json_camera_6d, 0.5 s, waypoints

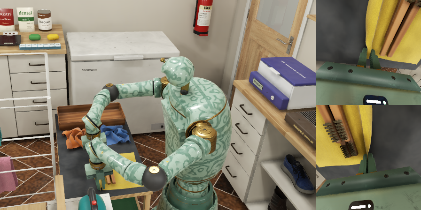R -300 250 1756, 0 85 53, -96 15 -25, 2. L -248 354 1584, 1 85 53, 96 -15 23, 11. Base. Camera 1132, 8 -86 -50
{"right": {"position": [-0.300, 0.250, 1.756], "rotation": [0.290, 0.504, -0.814, -0.957, 0.151, -0.248], "gripper": 0.002}, "left": {"position": [-0.248, 0.354, 1.584], "rotation": [-0.275, -0.504, 0.819, 0.961, -0.152, 0.229], "gripper": 0.011}, "base": [0.000, 0.000, 0.000]}

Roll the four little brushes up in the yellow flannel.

{"right": {"position": [-0.298, 0.246, 1.755], "rotation": [0.289, 0.509, -0.811, -0.956, 0.108, -0.273], "gripper": 0.000}, "left": {"position": [-0.245, 0.350, 1.582], "rotation": [-0.275, -0.500, 0.821, 0.961, -0.110, 0.255], "gripper": 0.007}, "base": [0.000, 0.000, -0.001]}
